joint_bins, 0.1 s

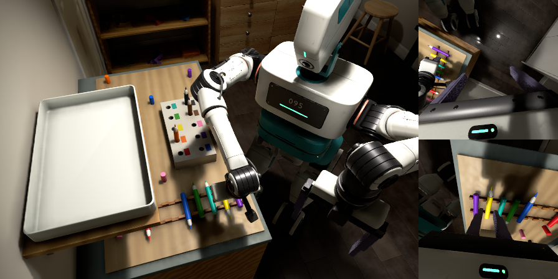R joints 111 -4 -115 61 -57 101 5, 455 -40 77, -23 -30 -92, 79 -61 0, 31. L joints 141 30 -125 70 -48 101 -150, 492 246 281, 0 0 -100, 0 100 0, 128. Torso joints 235. Base. Camera 865 202 929, -51 -39 -77, -61 79 0

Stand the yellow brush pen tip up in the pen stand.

127 129 127 130 127 126 129 61 128 128 128 128 128 128 128 255 128 128 128 128
